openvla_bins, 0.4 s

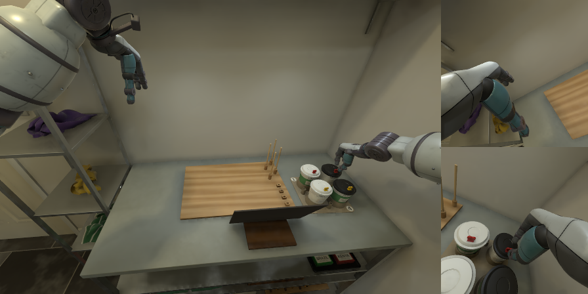R 584 90 856, 2 76 65, 17 -65 74, 8, tips 21 38 153, 23 79 155, 8 54 92. L -277 -186 577, 0 81 58, 12 58 -81, 119, tips 22 14 152, 30 -130 154, 6 -130 154. Base. Camera 748, 0 -81 -58

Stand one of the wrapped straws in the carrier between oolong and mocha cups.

103 109 128 128 125 126 37 128 123 128 127 133 128 128 128 128 128 128 128 128 128 128 255 128 128 128 128 128 128 128 128 128 128 128 128
